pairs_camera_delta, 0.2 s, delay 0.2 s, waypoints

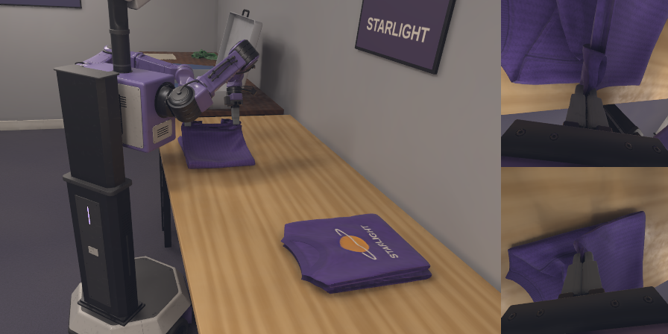R -66 -203 1794, 5 100 7, 28 5 -96, 5. L -274 -188 1734, 4 100 7, 28 6 -96, 7. Base. Camera 1494, 6 -90 -42

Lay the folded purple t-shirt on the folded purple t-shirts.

R: position x=-12 y=+18 z=+42 rotation rx=-0.4 ry=+0.1 rz=-0.2 grip=-2 | L: position x=-12 y=+18 z=+42 rotation rx=-0.9 ry=+0.0 rz=-0.2 grip=-3 | base forward=+0 left=+0 turn_left=+0.0
